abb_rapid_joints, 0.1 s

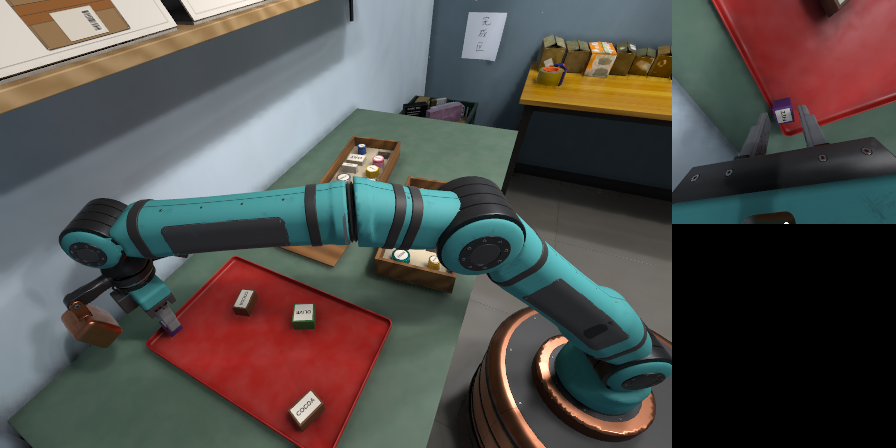R joints -12 40 51 0 89 -50, 1010 210 48, 0 0 -100, -89 45 0, 40. Base. Camera 574 490 584, 20 -72 -66, -98 -20 -7
MoveAbsJ [-12.5,40.3,50.8,0.0,88.6,-50.5], vmax, fine, tool0;
g_MoveTo 40.0;
Set_base [0.0,0.0,0.0];

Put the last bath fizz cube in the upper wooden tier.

MoveAbsJ [-12.5,40.3,52.2,0.0,87.2,-50.5], vmax, fine, tool0;
